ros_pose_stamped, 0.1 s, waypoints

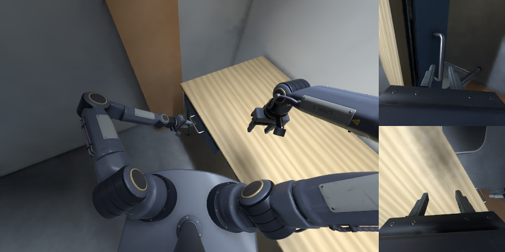R 351 -252 1023, 0 0 -100, -1 100 0, 60. L 512 63 740, 37 -62 -69, -34 60 -72, 29. Base. Head 6 60. Camera 39 7 1554, 49 5 -87, 10 -100 0
right_pose: {position: {x: 0.3512, y: -0.2523, z: 1.0230}, orientation: {x: -0.005, y: 1.000, z: 0.000, w: 0.000}}
right_gripper: {position: 0.0602}
left_pose: {position: {x: 0.5115, y: 0.0631, z: 0.7397}, orientation: {x: -0.237, y: 0.889, z: -0.376, w: 0.108}}
left_gripper: {position: 0.0289}
base: {forward: 0.0000, left: 0.0000, turn_left: 0.000}
head: {pan: 0.100, tilt: 1.050}

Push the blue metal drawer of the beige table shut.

right_pose: {position: {x: 0.3513, y: -0.2522, z: 1.0231}, orientation: {x: -0.005, y: 1.000, z: 0.000, w: 0.001}}
left_pose: {position: {x: 0.4990, y: 0.0841, z: 0.7626}, orientation: {x: -0.225, y: 0.906, z: -0.344, w: 0.105}}
left_gripper: {position: 0.0572}
base: {forward: 0.0007, left: 0.0001, turn_left: 0.000}
head: {pan: 0.102, tilt: 1.050}
